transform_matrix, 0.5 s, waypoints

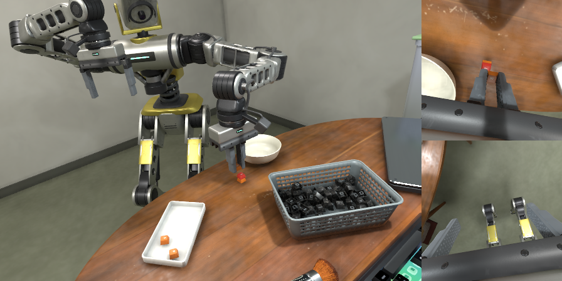R 401 39 243, 0 0 -100, 0 -100 0, 110. L 488 374 56, 0 0 -100, 68 -73 0, 16. Camera 1039 456 432, -86 -22 -47, -18 98 -13
right matrix: 1.000 0.000 0.000 0.401 0.000 -1.000 -0.001 0.039 0.000 0.001 -1.000 0.243; gripper: 0.110
left matrix: 0.731 0.683 0.004 0.488 0.683 -0.731 -0.001 0.374 0.002 0.004 -1.000 0.056; gripper: 0.016

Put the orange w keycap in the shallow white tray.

right matrix: 1.000 0.000 0.000 0.401 0.000 -1.000 0.000 0.039 0.000 0.000 -1.000 0.243
left matrix: 0.989 0.149 0.002 0.584 0.149 -0.989 0.005 0.286 0.003 -0.005 -1.000 0.065; gripper: 0.000
